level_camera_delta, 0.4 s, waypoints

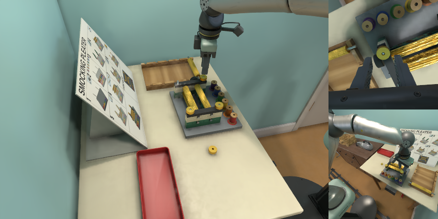R 137 474 681, 0 100 0, -9 0 -100, 35. Camera 612, -1 71 71, 100 1 0

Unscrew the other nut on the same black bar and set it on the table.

R500539501500500500500
